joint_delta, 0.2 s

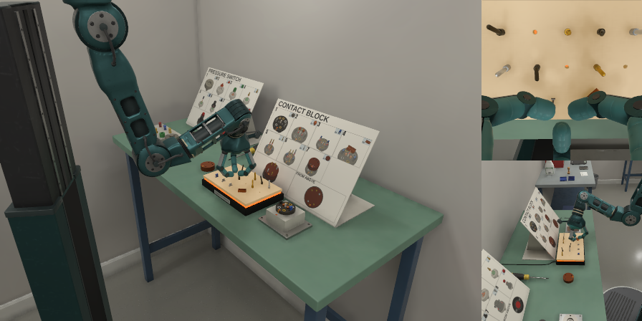R joints -19 7 108 38 -99 119, 390 174 81, 0 -1 -100, 1 -100 1, 16, tips 0 -16 136, 14 8 136, -15 9 137. Torso joints 811. Base. Camera 289 -900 650, 10 90 -43, 99 -11 -1

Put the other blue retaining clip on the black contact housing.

R408473530472547570501t500500500i500500500m500500500 B500500500
